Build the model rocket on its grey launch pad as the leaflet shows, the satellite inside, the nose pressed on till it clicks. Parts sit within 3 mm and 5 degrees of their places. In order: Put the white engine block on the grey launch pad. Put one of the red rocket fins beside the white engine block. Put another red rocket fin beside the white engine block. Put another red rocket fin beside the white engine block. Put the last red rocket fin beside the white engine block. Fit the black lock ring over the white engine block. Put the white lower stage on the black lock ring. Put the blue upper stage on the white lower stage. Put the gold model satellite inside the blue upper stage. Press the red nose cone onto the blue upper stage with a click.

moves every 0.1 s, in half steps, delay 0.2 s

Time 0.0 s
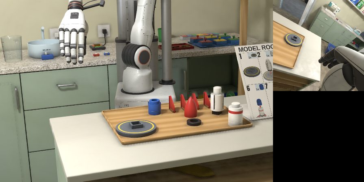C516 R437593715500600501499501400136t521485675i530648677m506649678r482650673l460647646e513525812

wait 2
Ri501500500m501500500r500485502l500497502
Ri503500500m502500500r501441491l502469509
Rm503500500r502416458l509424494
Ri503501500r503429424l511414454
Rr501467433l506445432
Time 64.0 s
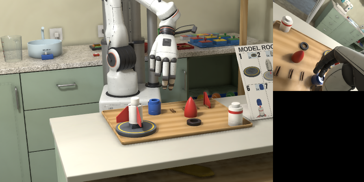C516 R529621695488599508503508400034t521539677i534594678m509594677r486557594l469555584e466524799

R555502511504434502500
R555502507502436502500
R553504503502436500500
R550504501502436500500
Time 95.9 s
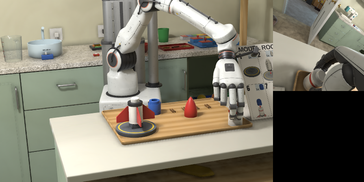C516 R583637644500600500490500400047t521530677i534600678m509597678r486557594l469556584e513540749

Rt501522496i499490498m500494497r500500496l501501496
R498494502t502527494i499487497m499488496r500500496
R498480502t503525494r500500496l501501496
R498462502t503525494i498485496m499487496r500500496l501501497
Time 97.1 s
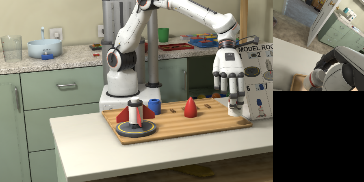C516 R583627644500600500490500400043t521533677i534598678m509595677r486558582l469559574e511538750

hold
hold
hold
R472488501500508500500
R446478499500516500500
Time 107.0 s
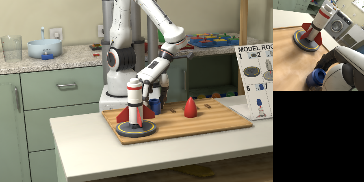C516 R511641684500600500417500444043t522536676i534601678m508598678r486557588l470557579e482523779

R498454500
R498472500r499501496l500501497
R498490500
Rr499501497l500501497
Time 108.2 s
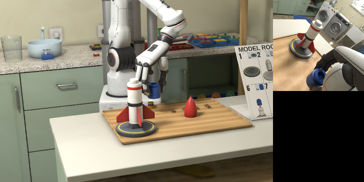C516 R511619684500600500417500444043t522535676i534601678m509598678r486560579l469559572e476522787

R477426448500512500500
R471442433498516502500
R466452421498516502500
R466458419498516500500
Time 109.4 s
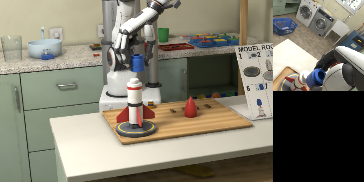C516 R494586642499600497404499473043t522535676i534601678m509598678r485561579l469559572e489530753

R498518500
hold
R498498502498500500500
hold
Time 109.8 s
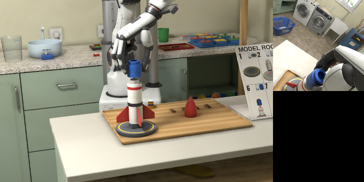C516 R493590638499600497403498475043t522535676i534601678m509598678r485561579l469559572e489531751

hold
R498500504
R496504502
R498506502
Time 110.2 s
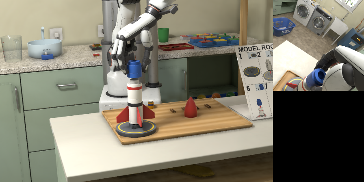C516 R493591638499600496403498475043t522535676i534601678m509598678r485561579l469559572e489530752

R498506502500502500500
R498506502t501523494i498487497
R498508502
R498512502
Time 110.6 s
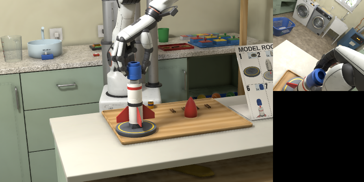C516 R493592638499600497403498476043t521535676i534601678m509598678r485561579l469559572e489531751

R498514504
R498512504
R498510502
hold
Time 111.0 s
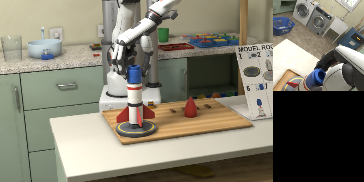C516 R493596639499600497403498476043t521535676i533601678m509598678r485561579l469559572e489531751

hold
hold
hold
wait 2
R496498504
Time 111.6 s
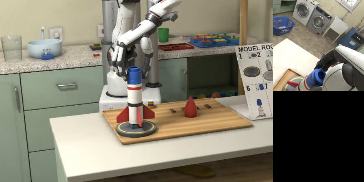C516 R493596638499600497403498476043t521535676i533601678m509598678r485561579l469559572e489531751

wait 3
Rt501512498i499494499m500494499
R500496502t501500500i500499500m500499500l500500501
Rt500499500i500501500m500501500l500500501
R498492502t500499500i500502500m500502500l501500500
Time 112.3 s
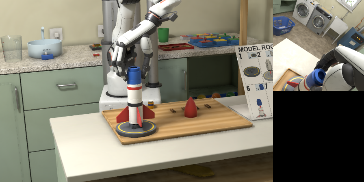C516 R492596639499600497403498476044t521535676i533601678m509599678r485561579l469559572e489530752

R498476502t500499500i500502500m500503500l501500500
R499456506t500498500i500503500m500503500
R502436518500498500500t500491500i500508500m500508500r501497504l501498503
R508430535500496500500r501496505l500498504
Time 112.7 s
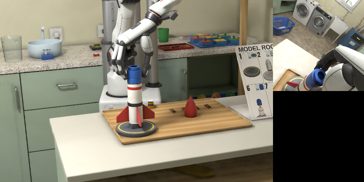C516 R492593639499600496403498476049t521532677i534603678m509601678r485561579l469559573e489530752

R514456563500494500500i500504500r500497510l501497508
R521492588502494500500i500499500l500499505
R524514600502492500500r500499505l501500503
R526524602504492498500i500499500r500500503l501500502
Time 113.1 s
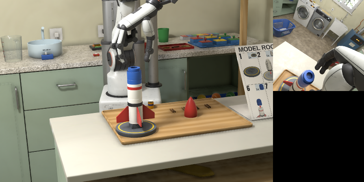C516 R495582649499600496404498472064t521524677i534611678m509609678r486557587l469556579e486526764

R526530602504492498500r500500503l501500502
R524528600504492500500r500500503l500500502
R524528600504492500500r500500502l500500503
R526530600504494500500
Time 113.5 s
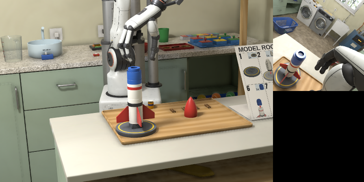C516 R501588671500600497406498466064t521524677i534609678m509609678r486557592l469556582e479522782

R524536598506494499500
R523546588506494499500
R517568567504494498500
R511590545504496498500
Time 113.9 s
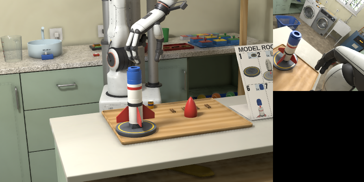C516 R506595692499600498408498461064t521524677i534609678m509609678r486557594l469556584e471523793

R504600522
R501598506
R500590500502500500500
R500576500
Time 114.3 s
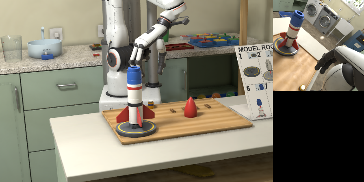C516 R508615700500600499409499459064t521524677i534609678m509609678r486557594l469556584e471523793

R500562500
R498546500
R498524500
hold
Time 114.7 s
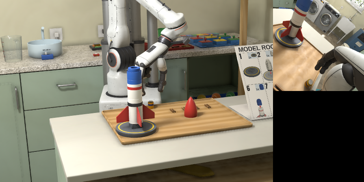C516 R508631700499600500409499459064t521524677i534609678m509609678r486557594l469556584e475522788

hold
R498498500
hold
hold
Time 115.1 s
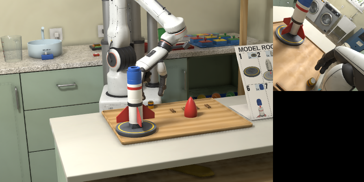C516 R508633700500600500409500459064t521524677i534609678m509609678r486557594l469556584e475522788

R498500498
hold
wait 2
R496520502t500505500i500495500m500495500
R494540505
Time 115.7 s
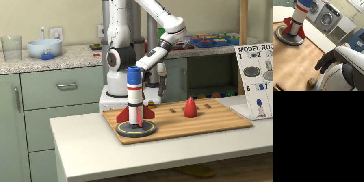C516 R508633700500600500409500459064t521524677i534609678m509609678r486557594l469556584e475522788

R494546503t500505500i500495500m500495500
R496536500t500504500i500495500m500495500
R498520502t500504500i500495500m500495500
Rt500504500
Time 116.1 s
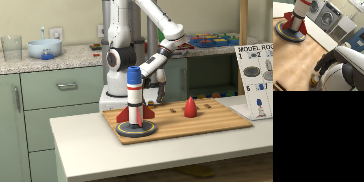C516 R508642700500600500409500459052t522529677i534603678m509603678r486557594l469556584e478522785

Rt500501500i500499500
Rt500505499i500497499m500497499r500500498l501500498
Rt500504500i500497500m500497500r500500501l501499500
Rt500504500i500495500m500495500r500500501
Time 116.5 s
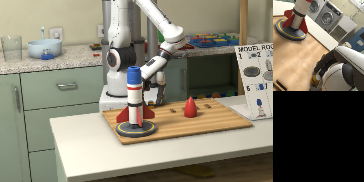C516 R508642701500600500409500459045t522533677i534599678m509599678r486557593l469556584e478522785

Rt500503500m500496500
Rt499504500i500495500m500495500
Ri500495500m500495500
Rt500504500i500495500m500495500
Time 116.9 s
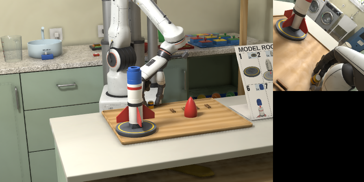C516 R508642701500600500409500459034t522538676i534594678m509593678r486557594l470555584e478522785

Rt500504500i500495500m500495500
Rt500504500i500495500m500495500
Rt500504500i500495500m500495500
Rt500504500i500495500m500495500
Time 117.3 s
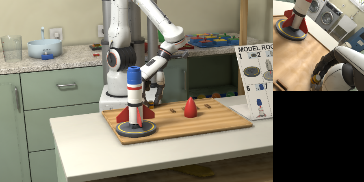C516 R508642701500600500409500459023t521543676i534587678m509587678r486557594l470555584e478522785

Rt500504500i500495500m500494500
Rt500499500i500500499m500494500
Ri500500499m500494499
Rm500493499
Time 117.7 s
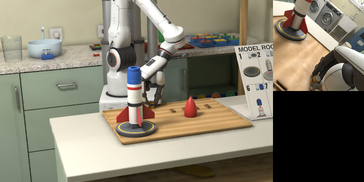C516 R508642701500600500409500459017t521544677i534584678m509582679r486557594l470555584e478522785

Rt500506499i500497500m500498499r500500499
Rt501510498i499496499m500498498r500501497l500501498
Rt501514497i499494499m499497497r500500496l501500496
Rt501510498i499496499r500500496l501501496
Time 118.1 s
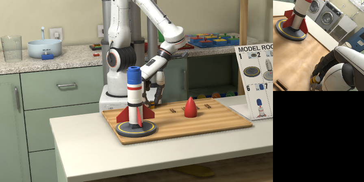C516 R508642701500600500409500459016t521545677i534583678m509580678r486557593l470555584e478522785

R498496500t500508498r500500496l501501496
R498482500t501508498i499495498r500500496l501501496
R498464502t501509498i499494498r500501496
R498452502t501508498m500497499r500501496l500501497
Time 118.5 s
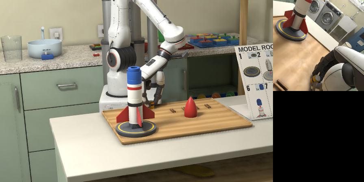C516 R508641700500600500409500459014t521546676i534584678m509580678r486557588l470557579e478522785

R498454500t501507498r500501496l500501497
R498472500t501508498r500501496l500501497
Rt501509498m500497499r499501497l500501497
R498500500t501508498r499501497
